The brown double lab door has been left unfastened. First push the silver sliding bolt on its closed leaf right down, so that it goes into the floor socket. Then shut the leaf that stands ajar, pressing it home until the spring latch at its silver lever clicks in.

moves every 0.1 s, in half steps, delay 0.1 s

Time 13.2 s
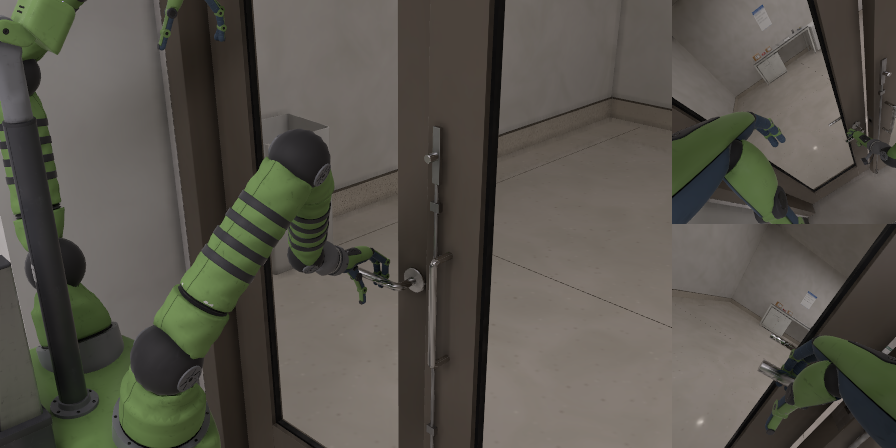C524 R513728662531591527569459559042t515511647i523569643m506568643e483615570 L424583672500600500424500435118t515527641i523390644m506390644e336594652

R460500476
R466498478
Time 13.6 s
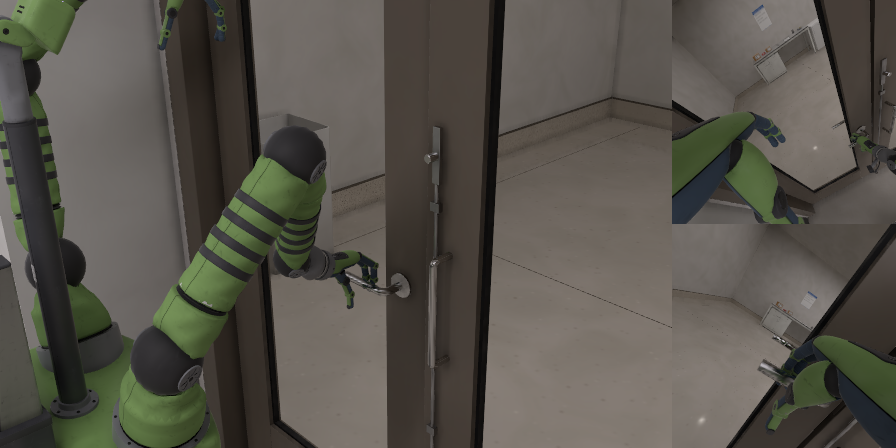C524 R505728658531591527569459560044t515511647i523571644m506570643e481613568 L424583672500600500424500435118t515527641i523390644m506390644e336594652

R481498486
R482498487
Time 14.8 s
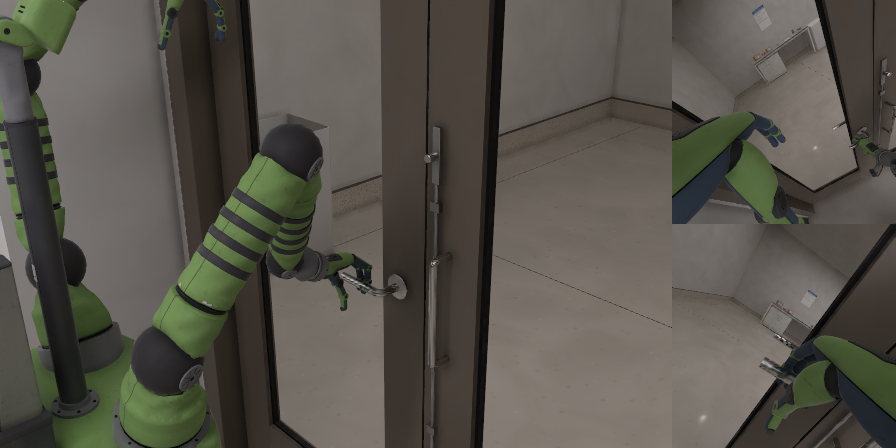C524 R504728657530592526570460559042t515511647i523568643m506570644e480612568 L424583672500600500424500435118t515527641i523390644m506390644e336594652

R509424504i500501500m500501500
R494402491500500500500i500505502
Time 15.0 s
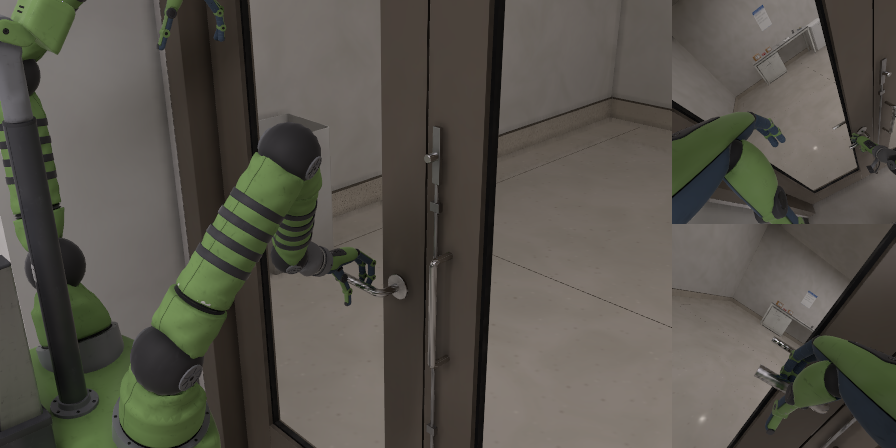C524 R506725659531591526569460560040t515511647i523564642m506570644e479611567 L424583672500600500424500435118t515527641i523390644m506390644e336594652

R475390472498500503500t500494499i500512502m500506500
R455392453495500506500t500489498i500515501m500511500
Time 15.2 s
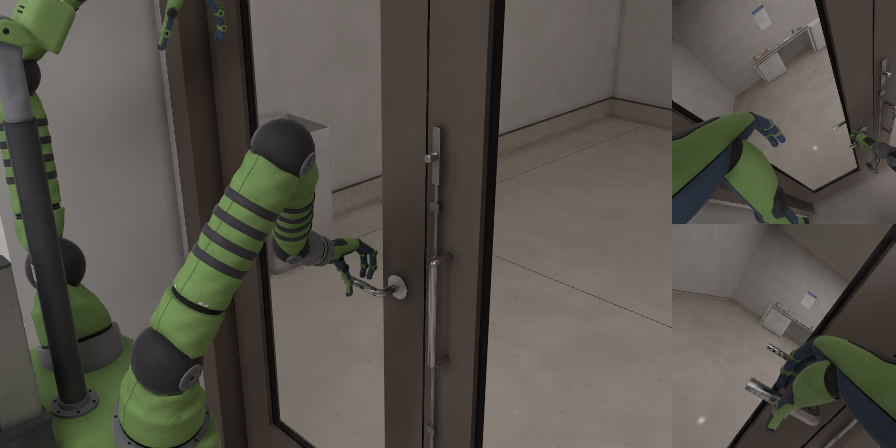C524 R506718658531591527569459559042t515511647i523566643m506570644e476608562 L424583672500600500424500435118t515527641i523390644m506390644e336594652

R443402439494500508500t500484497i500517500m500515499
R438414436493500507500t500483497i500517500m500517500
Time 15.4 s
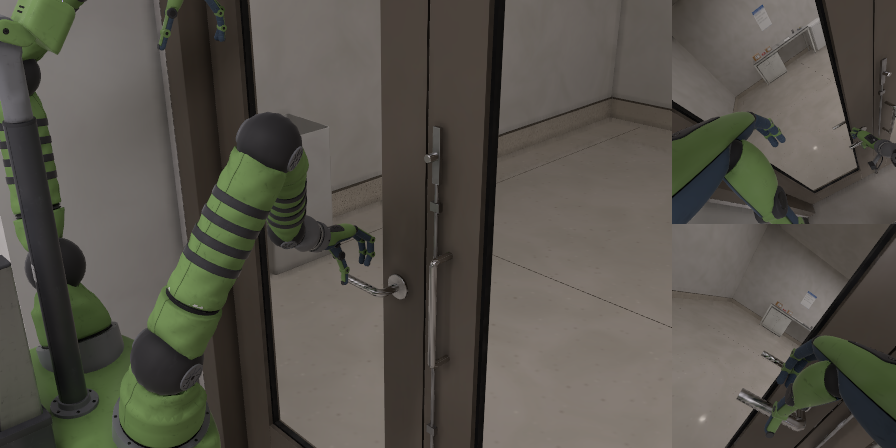C524 R502707654529592525570462560060t515504645i523578644m506579644e468601550 L424583672500600500424500435118t515527641i523390644m506390644e336594652

R443426442493500507500t500484500i500517500m500517500
R455440453494500505500t501492501
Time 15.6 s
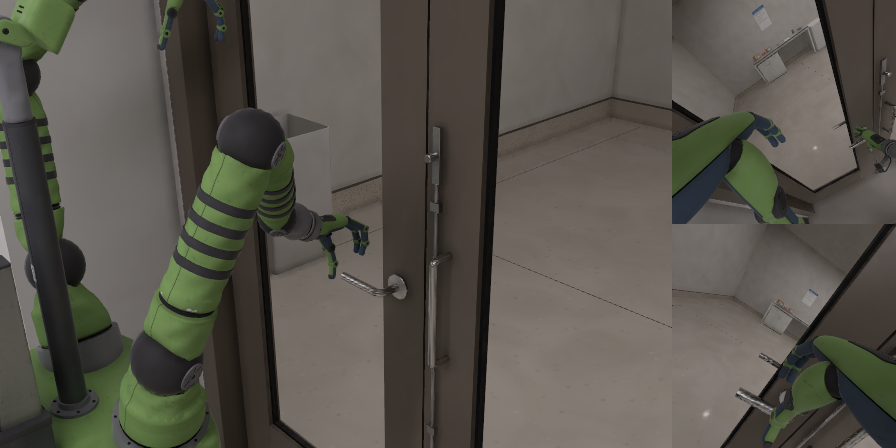C524 R499702650528593524571463561076t515496644i523587644m506587644e465599546 L424583672500600500424500435118t515527641i523390644m506390644e336594652

R467458467496498505500t501498500
R482476480498500503500t500494498
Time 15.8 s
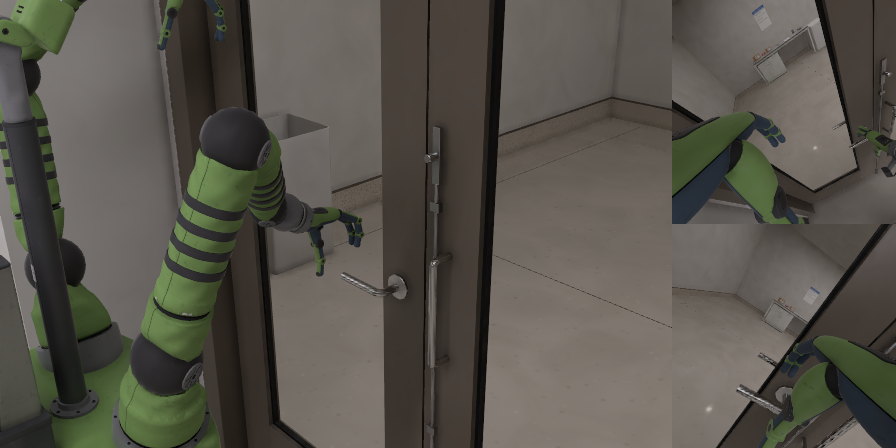C524 R494697646526594522571466561093t515488645i523596644m506597644e461597539 L424583672500600500424500435118t515527641i523390644m506390644e336594652

Rt499495498
Rt500498499
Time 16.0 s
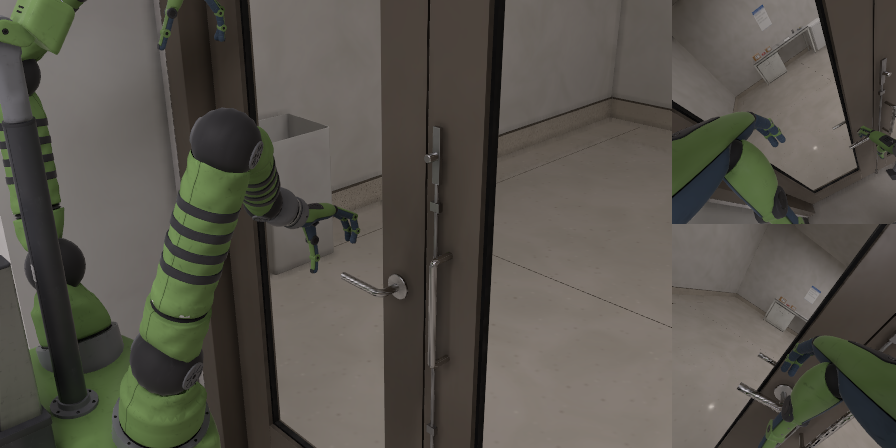C524 R493694644525594522571467562096t516487644i523598644m506598644e459596536 L424583672500600500424500435118t515527641i523390644m506390644e336594652

Rt500497498
Rt500499498
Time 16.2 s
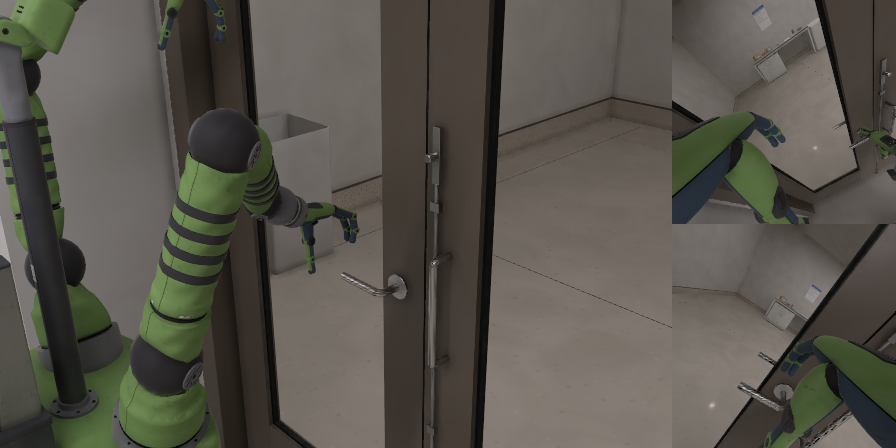C524 R492694644525595521572467562098t515485645i523598644m506598644e459596535 L424583672500600500424500435118t515527641i523390644m506390644e336594652

hold
hold
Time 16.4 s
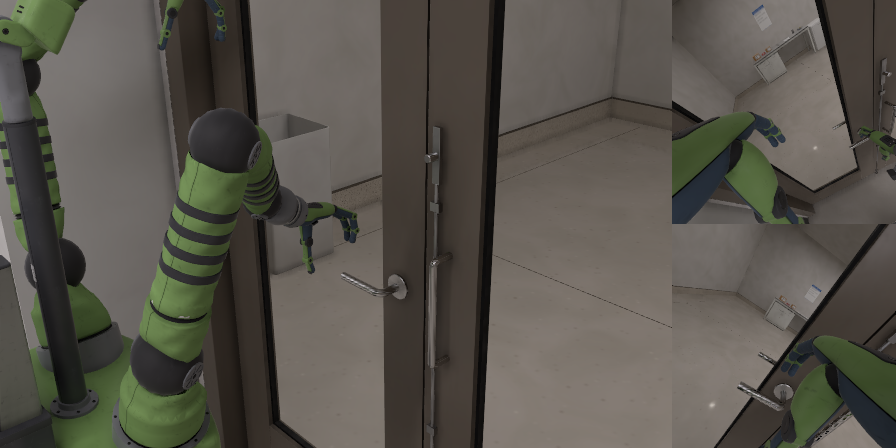C524 R492694644525595521572467562099t515483643i523598644m506598644e459596535 L424583672500600500424500435118t515527641i523390644m506390644e336594652

hold
hold
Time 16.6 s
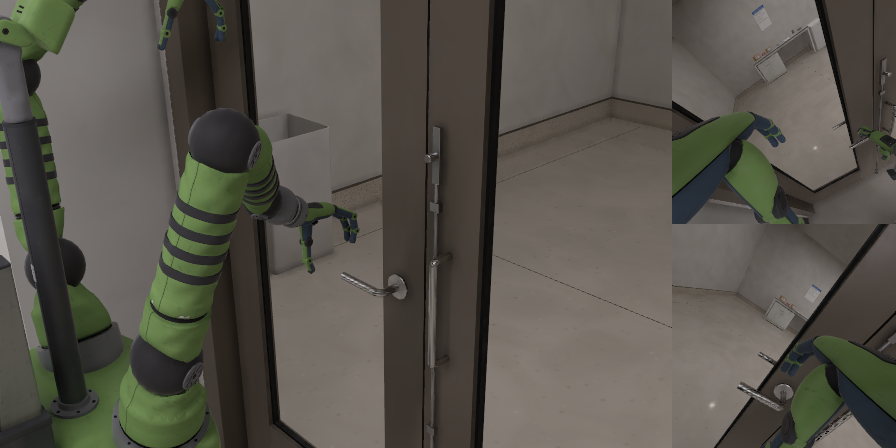C524 R492694644525595521572467562099t515484643i523598644m506598644e459596535 L424583672500600500424500435118t515527641i523390644m506390644e336594652

hold
hold
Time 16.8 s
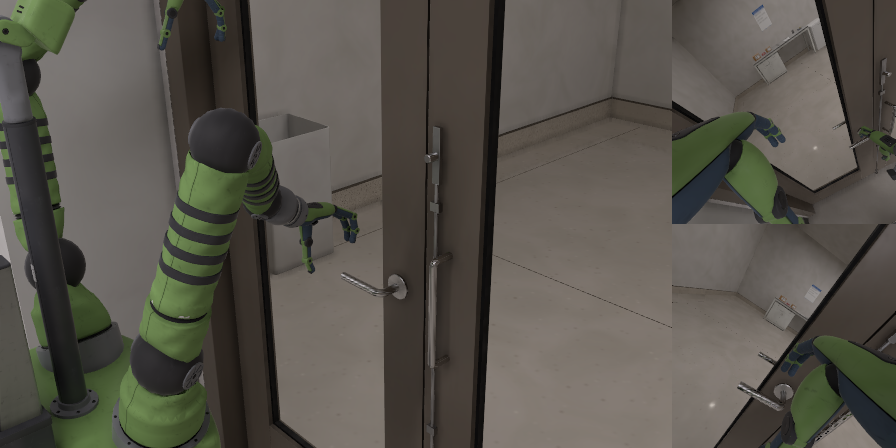C524 R492694644525595521572467562099t515484643i523598644m506598644e459596535 L424583672500600500424500435118t515527641i523390644m506390644e336594652

hold
hold
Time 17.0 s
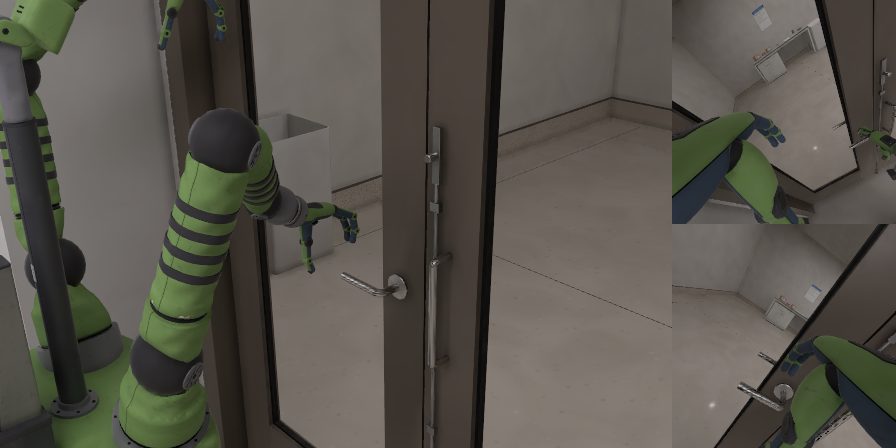C524 R492694644525595521572467562099t515484643i523598644m506598644e459596536 L424583672500600500424500435118t515527641i523390644m506390644e336594652

hold
hold
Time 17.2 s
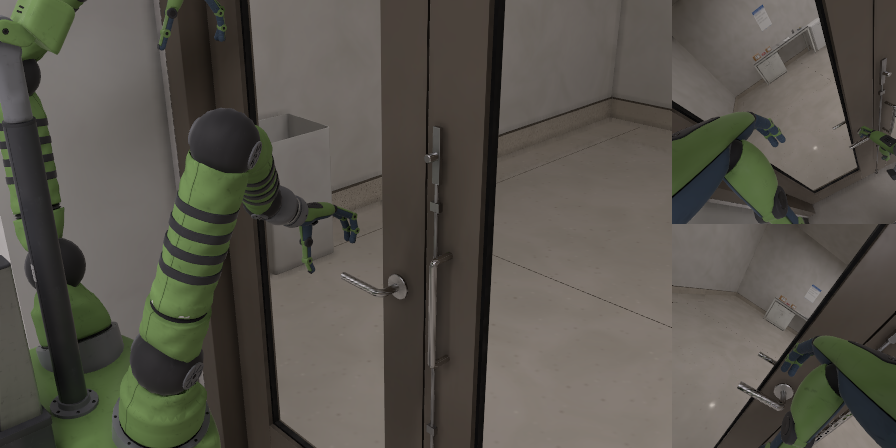C524 R492694644525595521572467562099t515484643i523598644m506598644e459596536 L424583672500600500424500435118t515527641i523390644m506390644e336594652

done
